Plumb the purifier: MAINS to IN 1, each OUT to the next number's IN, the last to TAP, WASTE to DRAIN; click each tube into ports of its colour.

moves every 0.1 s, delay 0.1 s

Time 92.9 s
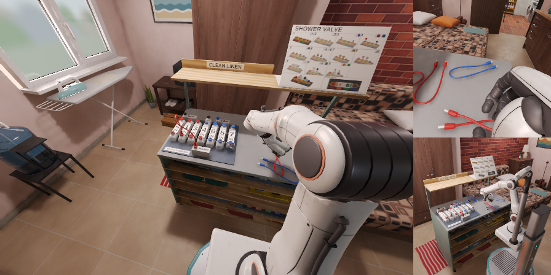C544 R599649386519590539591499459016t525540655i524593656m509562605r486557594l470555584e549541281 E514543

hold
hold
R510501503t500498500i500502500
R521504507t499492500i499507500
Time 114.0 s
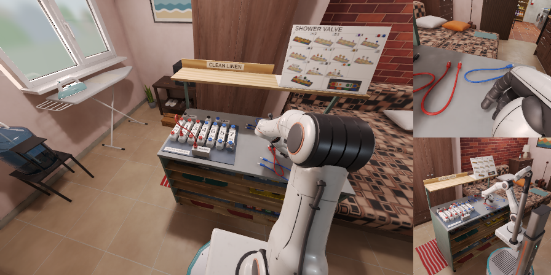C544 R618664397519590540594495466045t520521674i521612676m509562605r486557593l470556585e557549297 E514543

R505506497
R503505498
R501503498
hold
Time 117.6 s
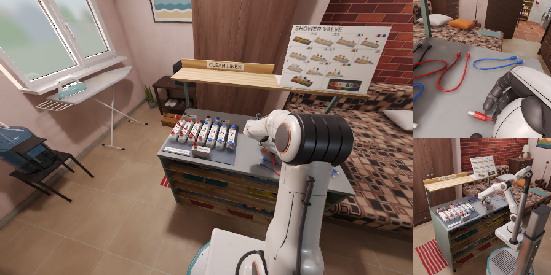C544 R605667402517590540595496468027t523532657i524598657m509562605r486557593l470556585e552550300 E514543

R506499498i500495500
R506499498
R506498498i500498500
R506499498500499501500
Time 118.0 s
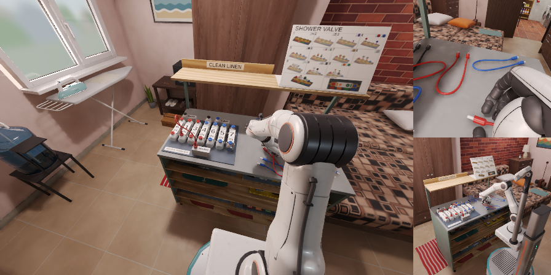C544 R607667402516590541595497469014t524541655i524590657m509562605r486557593l470556585e553550299 E514543

R506499498t500497500i500499500
R506499498t500503498i501495498m500500499r500500499l500500499
R506499499t500502500i500499500m499500500r500500501l501500500
R506499499500500501500i500501500
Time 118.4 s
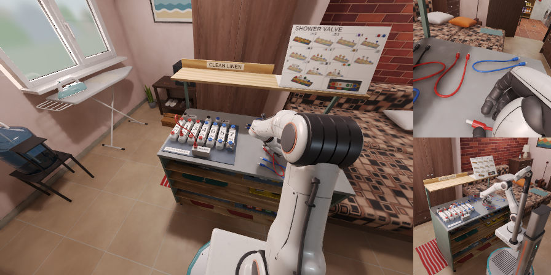C544 R610667401515590541595498469011t524542654i525588656m509562605r486557593l470556584e555550299 E514543

R506500498m500500501r500500501l500500501
R505501498
R502503499
R500504499
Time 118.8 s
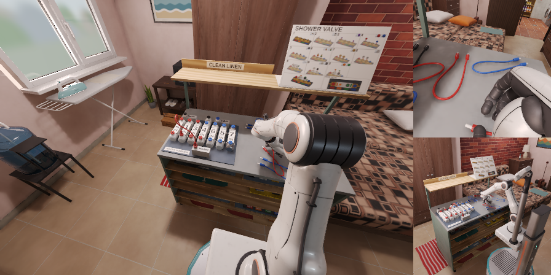C544 R612667401514590541595499470011t524543655i525590657m509562605r486557594l469555585e556550299 E514543

R500504499
R500504499
R500504499
R500504499
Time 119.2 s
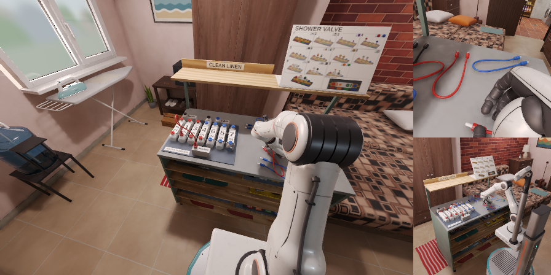C544 R612669401514590541595499469011t524543655i525590657m509562605r486557594l469555585e556551300 E514543

R500504499
R500504499
R500504499
R500504499
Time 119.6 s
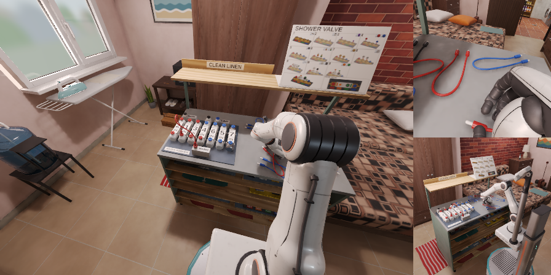C544 R612672401514590541595499469011t524543655i525590657m509562605r486557594l469555585e556552301 E514543

R500504499
R500504499
R500499499
Rt499500500
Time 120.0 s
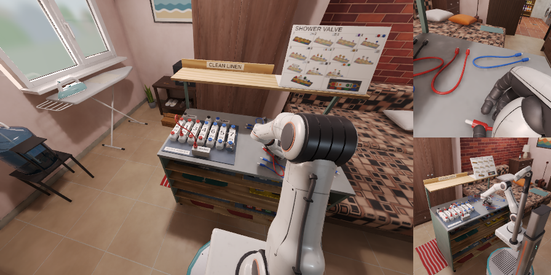C544 R612673401514590541595499469011t525544655i525590657m509562605r486557594l469555585e556552302 E514543

hold
hold
Rt499500500
hold
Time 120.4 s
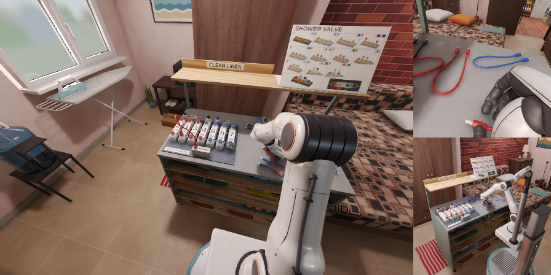C544 R612673401514590541595499469011t525544655i525590657m509562605r486557594l469555585e556552301 E514543

Rt499502500i500498500
Rt500505500i500495500
hold
Rt500504500i500495500
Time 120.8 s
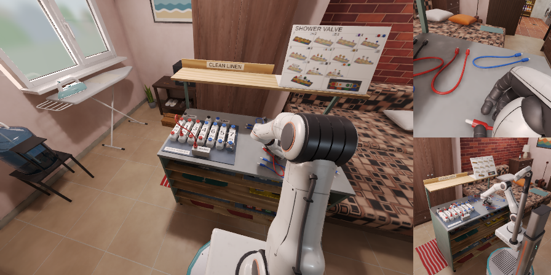C544 R612673401514590541595499469008t524546655i525588657m509562605r486557594l469555585e556552301 E514543

Ri501495500
Rt500502500i501495500
Rt500503500i501495500
Rt500504500i500495500
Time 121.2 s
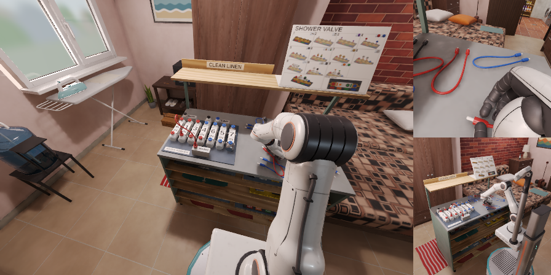C544 R612673401514590541595499469000t524550655i526581657m509562605r486557594l469555585e556552301 E514543

Rt500504500i500495500
Rt500502498i500497498r500500499l501500499
R500500499t501506496i502493495m500500496r500500496l501501496
R500501499t501510494i502490493m500499495
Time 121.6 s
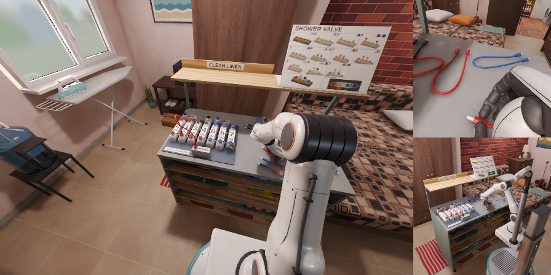C544 R612673401514590541595499469000t524551656i526580658m509562605r486557594l470555585e556552301 E514543

R500502499r500500496l501501496
R500502499t502512495i502490495m500500495r500500496l501501496
R500502499m500500495r500500496
Rr500501496l500501497
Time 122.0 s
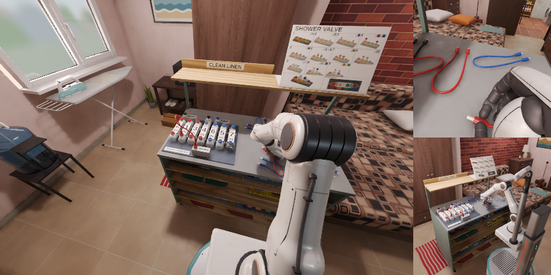C544 R612673401514590541595499469000t524550655i526579656m509561600r486557589l470557580e556552302 E514543

Rt501512494m500500496r500501496l500501497
Ri501490495m500500496r500501496l500501497
hold
Rm500501496r499501497l500501497
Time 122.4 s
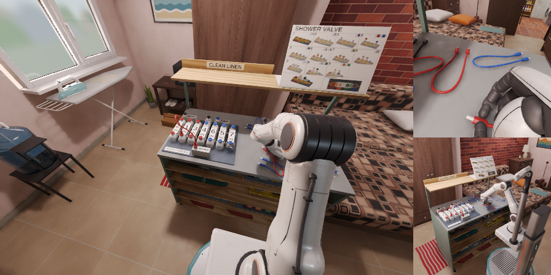C544 R612673401514590541595499469000t525550655i527579656m509561593r486558583l470558575e556552302 E514543

hold
R500499499
R501496499m500502499r500502499
R502492499
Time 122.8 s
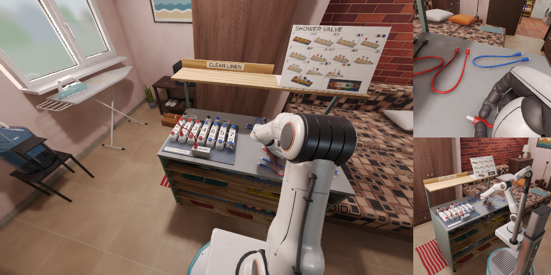C544 R612673401514590541595499470000t525550655i526579657m509563590r486559581l469559573e556552301 E514543

R505488498501501500500
R507485496501503500500r499502499
R509491495500505500500
R511499495500507500500
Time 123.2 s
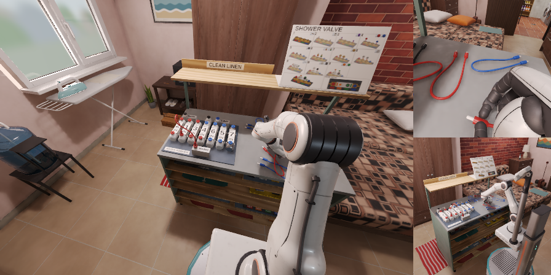C544 R614668400515590541594499467000t525550655i526579657m509564589r486561580l469559572e557551300 E514543

R510507496500506500500
R508510496500504500500
R506509497
R504507497
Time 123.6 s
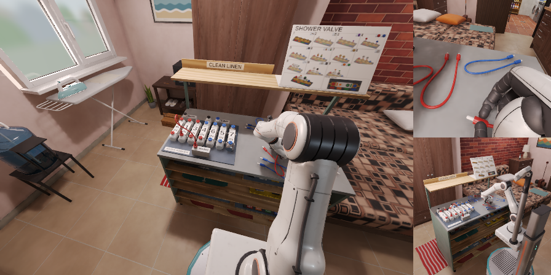C544 R618671399518590540592499460000t525550655i526579657m509564589r485561580l469559572e558552302 E514543

R502504498
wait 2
Rt501507497i501494497
Rt500501500i500499500
Rt500499500i500501500
Rt500498500i500502500
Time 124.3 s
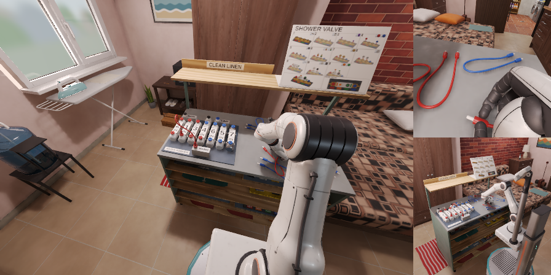C544 R619673398518590540592499460000t525550655i526579657m509564589r485561580l469559572e558553303 E514543

Rt500497500i500503500
Rt500497500i500503500
Rt500493500i499508500m500499505r500498503l501498503
Rt500496500i499508500m500499508r501496505l501497504
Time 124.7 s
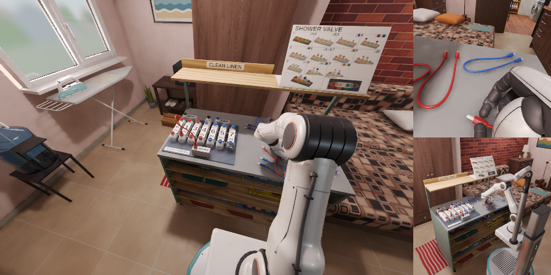C544 R619673398518590540592499460004t525548655i526582657m509564589r485561580l469559572e558553303 E514543

Ri499506500m500499508r500497510l501497508
Rm499500508
Rm499499507r500500506l501499505
Rm500499506r500500503
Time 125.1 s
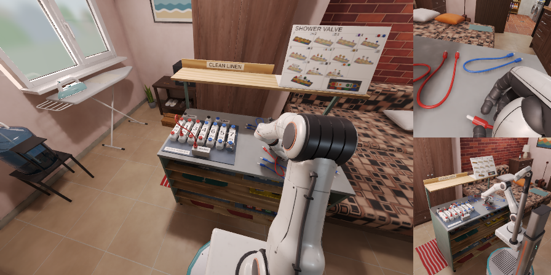C544 R619673398518590540592499460011t524543655i525590657m509563600r486558590l469556581e558553303 E514543

Rm500500503r500500503l500500503
Rm500500502r500500503l500500502
Rl500500502
hold
hold
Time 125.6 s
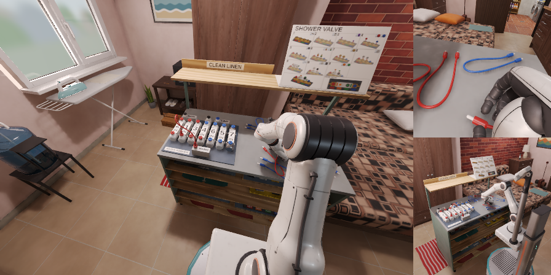C544 R619673398518590540592499460011t524543655i525590657m509562605r486557594l469555585e558553303 E514543

R500498499
R500497499500500499500
R500497499
R500498499
hold
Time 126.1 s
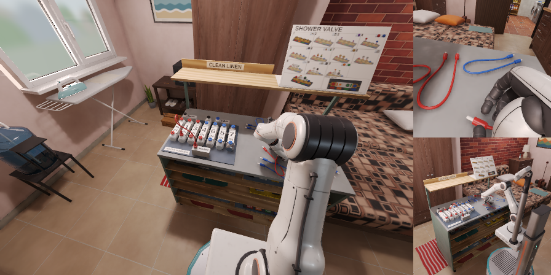C544 R619672398519590540592498460011t524543655i525590657m509562605r486557594l469555585e558553303 E514543

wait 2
R500501499
R500503499
R500504499
R500503499
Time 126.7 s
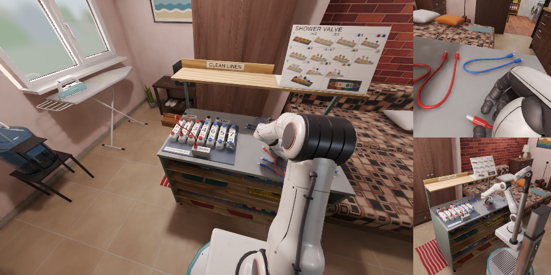C544 R619674398519590540592498460011t524543655i525590657m509562605r486557594l469555585e558553303 E514543

R500503499
R500503499
R500499499t500500499
Rt499500500
